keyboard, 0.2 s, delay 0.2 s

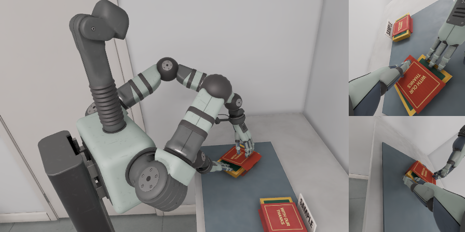R 60 775 727, -5 100 -3, 78 6 63, 42, tips 58 73 73, 29 123 78, 5 134 79, -19 125 78. L 182 706 841, -25 94 25, -65 -35 67, 13, tips 58 -74 73, 25 -100 97, 5 -100 106, -16 -99 99. Base. Camera 799, -6 53 85, 99 11 0

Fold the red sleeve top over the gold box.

R> x15 middle 0 -1 0 L> d2 f6 s2 x10 index -1 8 3 middle 1 14 4 ring 1 9 3
